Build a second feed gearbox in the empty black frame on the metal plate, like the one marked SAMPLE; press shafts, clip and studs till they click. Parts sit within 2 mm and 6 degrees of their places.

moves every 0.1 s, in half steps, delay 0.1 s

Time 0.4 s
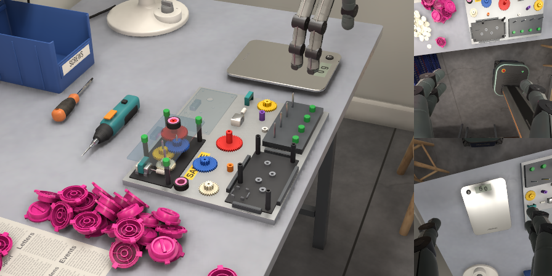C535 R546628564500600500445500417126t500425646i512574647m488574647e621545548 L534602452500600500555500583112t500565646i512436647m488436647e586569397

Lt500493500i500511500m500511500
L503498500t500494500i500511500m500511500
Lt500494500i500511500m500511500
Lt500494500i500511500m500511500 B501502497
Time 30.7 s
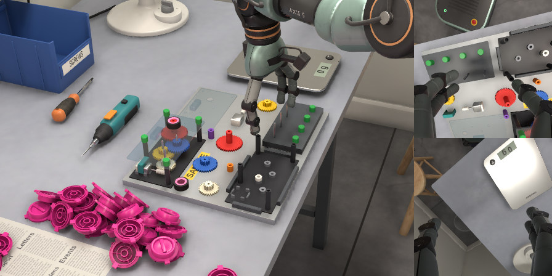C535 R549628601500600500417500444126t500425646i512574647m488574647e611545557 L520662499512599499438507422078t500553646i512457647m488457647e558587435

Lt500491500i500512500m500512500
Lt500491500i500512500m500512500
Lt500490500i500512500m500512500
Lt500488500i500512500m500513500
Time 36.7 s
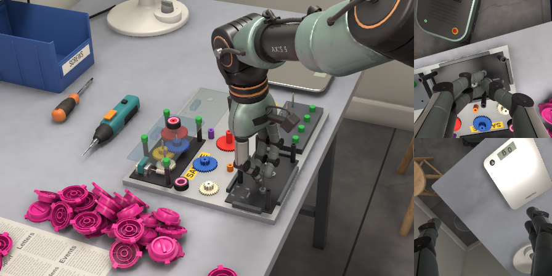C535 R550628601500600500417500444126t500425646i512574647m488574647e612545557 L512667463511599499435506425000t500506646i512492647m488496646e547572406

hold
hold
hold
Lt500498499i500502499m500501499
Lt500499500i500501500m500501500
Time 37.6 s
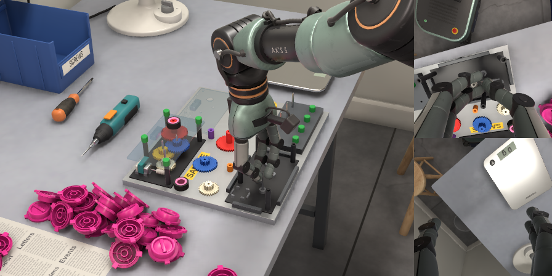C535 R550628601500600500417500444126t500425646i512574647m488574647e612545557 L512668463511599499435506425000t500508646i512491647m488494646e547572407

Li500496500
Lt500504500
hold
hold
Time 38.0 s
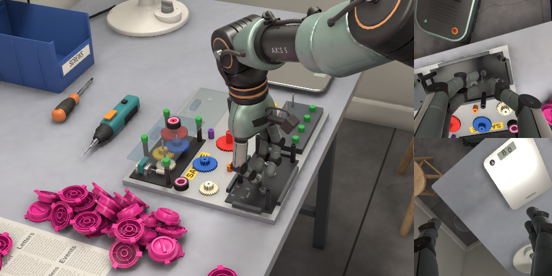C535 R550628601500600500417500444126t500425646i512574647m488574647e612545557 L512668463511599499435506425011t500515646i512486647m488487646e547572407

L503490500i500500499
L504476499500502503500
L512468503494504512500
L524470509485508526500
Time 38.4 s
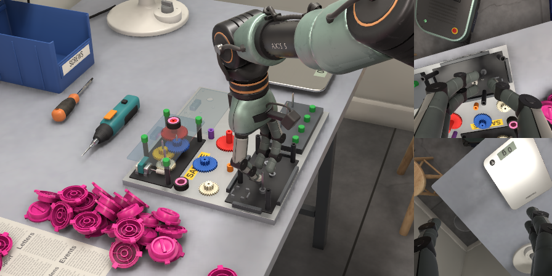C535 R550628601500600500417500444126t500425646i512574647m488574647e612545557 L512665463509600498434504425012t500515646i512486646m488487646e546571406

L528482514482508533500
L524496512484506529500
L518506507490504520500
L508506504
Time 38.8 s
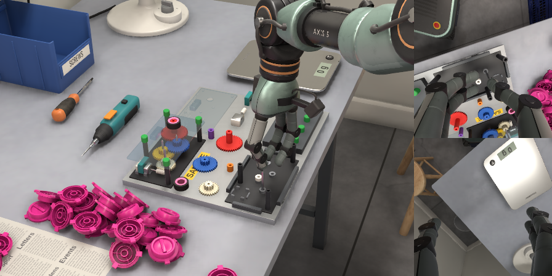C535 R550628601500600500417500444126t500425646i512574647m488574647e612545557 L516663465489599487432483429012t500515646i512486646m488486646e558576407

L503504500498500504500
hold
hold
hold
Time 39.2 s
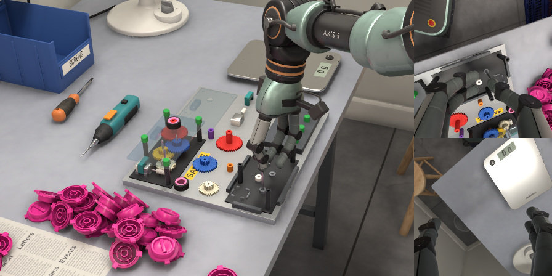C535 R549628601500600500417500444126t500425646i512574647m488574647e611545557 L516664466486598486432480430012t500515646i512486646m488486646e563578409

hold
L503498498
L503500498
L503506498
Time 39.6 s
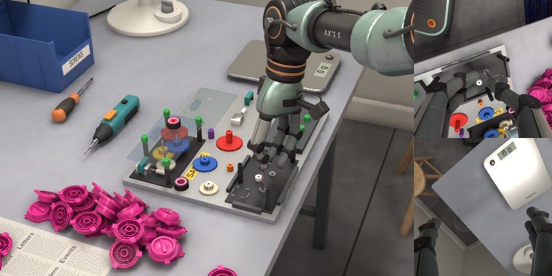C535 R550628601500600500417500444126t500425646i512574647m488574647e611545557 L517664465486598486432480430012t500515646i512486646m488486646e563578409

L502510499
L500512497
L499514496t500501500
L499514496
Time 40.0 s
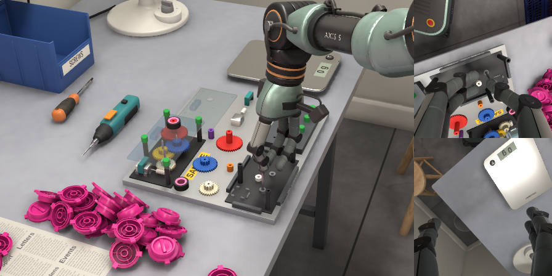C535 R550628601500600500417500444126t500425646i512574647m488574647e611545557 L516665465486598486432480430010t500513645i512486646m488486646e563579410

Lt500503501
Lt500504502
hold
L503508498t500509503i500496500m500495500
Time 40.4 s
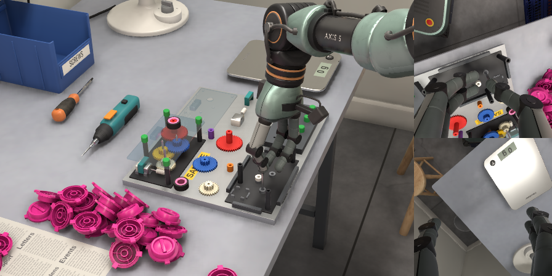C535 R550628601500600500417500444126t500425646i512574647m488574647e611545557 L516665465485598486432479430010t500513644i512486646m488486646e563579410

L507494500t500510503
L505478504t500510503
L476464505505502494500t500507502
L444462502510502490500t500499499
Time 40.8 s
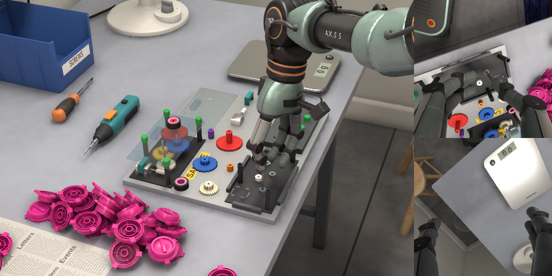C535 R550628601500600500417500444126t500425646i512574647m488574647e611545557 L516663466486598486432481430023t500523647i512482646m488482646e563579410

L419474498512500489500t500496499
L409488495513498488500
L413502497512500489500
L423510497511500492500
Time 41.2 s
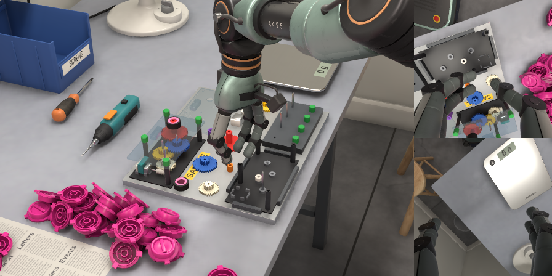C535 R549628601500600500417500444126t500425646i512574647m488574647e611545557 L500659466495600494431492429021t500520646i512482646m488482646e545571407

L454526499508500494500
L480540497
L499544498
L503538498
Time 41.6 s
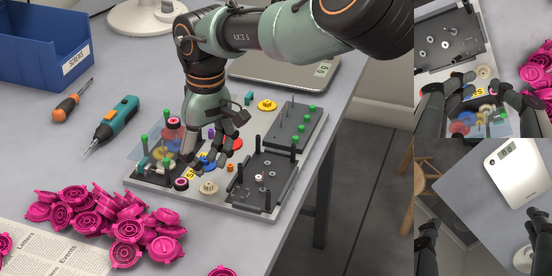C535 R549628601500600500417500444126t500425646i512574647m488574647e612545557 L491666466499600499430498428021t500519646i512482646m488482646e539571411

L503522500
hold
hold
hold
hold
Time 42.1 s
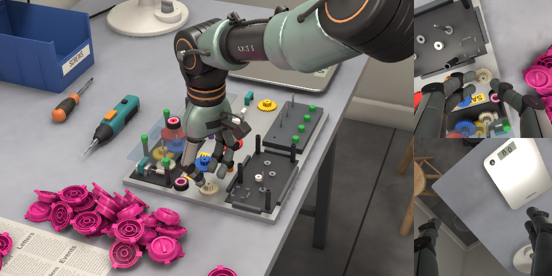C535 R549628601500600500417500444126t500425646i512574647m488574647e612545557 L491670466498600499430498428021t500519646i512482646m488482646e541574415

L502510499
L502520499
L503524500
L503516500
L503508500
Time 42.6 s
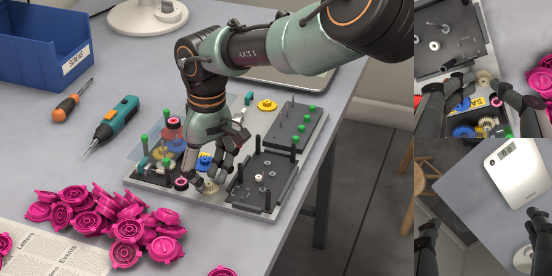C535 R550628601500600500417500444126t500425646i512574647m488574647e612545557 L491674466498600499430498428021t500519646i512482646m488482646e542576417

L502502499
hold
hold
Lt500495500i500504500m500503500
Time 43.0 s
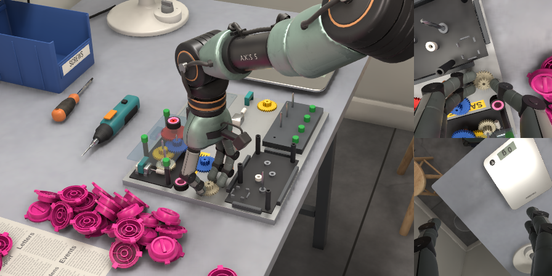C535 R550628601500600500417500444126t500425646i512574647m488574647e612545557 L491675466498600499430498428020t500519646i512482646m488482646e542577418

Lm500504500
Lt500495500i500504500
Lt500494499i500499500m500504500
Lt500493499i500499500m500499500
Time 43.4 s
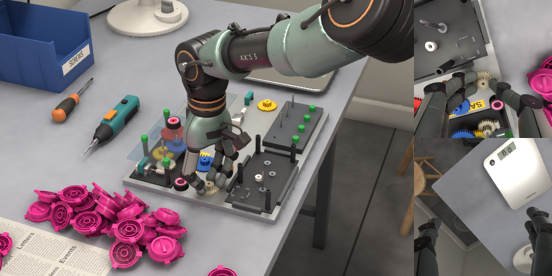C535 R550628601500600500417500444126t500425646i512574647m488574647e611545557 L491675466498600498430497428015t500517646i512484647m488484646e542577418

hold
Lt500497499i500503499m500503499
Lt500493497i500507498m500507498
Lt500488494i500511496m500511496
Lt500487494
L504500499i500511496m500511496
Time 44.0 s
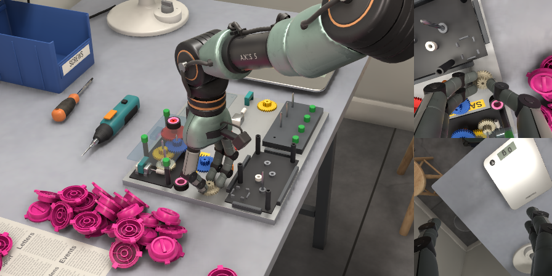C535 R550628601500600500417500444126t500425646i512574647m488574647e612545557 L491675466498600498430497429012t500514645i512484646m488484646e542577418

hold
L504496499
L504480499
L504460499500504500500
L519442496500518500500
L540436493500538500500
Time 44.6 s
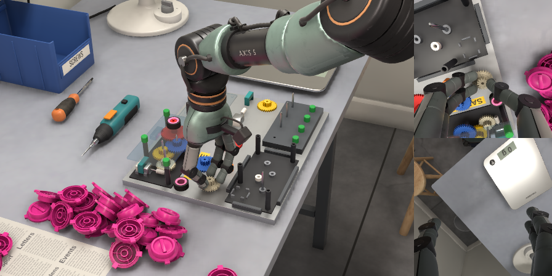C535 R549628601500600500417500444126t500425646i512574647m488574647e612545557 L491671466498600499430498429012t500513645i512484647m488484647e541575415

L560448490500554500500
L568470491500562500500
L573486491500568500500
L568494491500566500500
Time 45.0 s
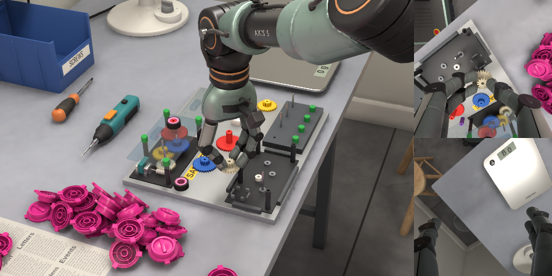C535 R550628601500600500417500444126t500425646i512574647m488574647e612545557 L501661464497600499410497457012t500513645i512484647m488484647e542568404

L557502493500554500500
L542508493500540500500
L525506497499522498500
L512502499500510500500
